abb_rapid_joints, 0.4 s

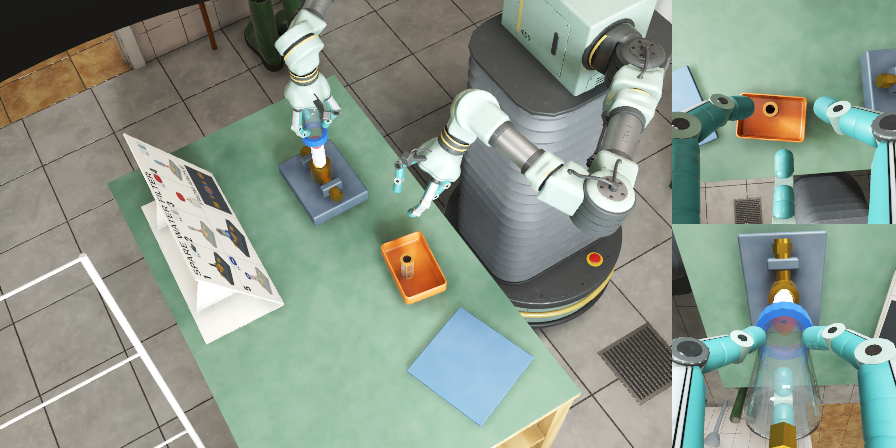R joints 109 15 -108 61 -101 106 -139, 614 -119 244, 0 0 -100, 84 -53 0, 36, tips 0 -26 146, 22 13 146, -24 13 146. L joints 97 44 -83 121 -144 106 -21, 541 173 254, 54 -5 -84, 35 -90 28, 55, tips 0 36 146, 31 -18 147, -31 -18 146. Torso joints 347. Camera 1020 938 1603, -20 -50 -84, -87 49 -9
T_ROB_R: MoveAbsJ [109.3,15.5,-108.4,61.0,-101.4,106.3,-139.2], vmax, fine, tool0;
T_ROB_R: g_MoveTo 36.1;
T_ROB_R: Set_thumb [0.0,-25.6,145.9];
T_ROB_R: Set_index [21.9,12.8,145.7];
T_ROB_R: Set_middle [-23.9,12.9,146.1];
T_ROB_L: MoveAbsJ [97.3,43.6,-82.7,120.8,-144.4,106.1,-21.4], vmax, fine, tool0;
T_ROB_L: g_MoveTo 55.5;
T_ROB_L: Set_thumb [0.0,35.9,146.4];
T_ROB_L: Set_index [31.1,-17.6,146.6];
T_ROB_L: Set_middle [-30.9,-17.6,146.5];
Set_torso [347.0];

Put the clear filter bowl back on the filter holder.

T_ROB_R: MoveAbsJ [104.3,16.6,-108.0,63.8,-102.8,100.8,-134.8], vmax, fine, tool0;
T_ROB_R: g_MoveTo 21.6;
T_ROB_R: Set_thumb [0.0,-5.5,136.8];
T_ROB_R: Set_index [-1.5,-1.1,132.8];
T_ROB_R: Set_middle [0.5,-3.5,132.1];
T_ROB_L: MoveAbsJ [97.1,43.6,-82.8,120.9,-144.5,106.0,-21.3], vmax, fine, tool0;
T_ROB_L: g_MoveTo 55.6;
T_ROB_L: Set_thumb [0.0,36.0,146.4];
T_ROB_L: Set_index [31.7,-17.4,146.4];
T_ROB_L: Set_middle [-31.2,-17.9,146.5];
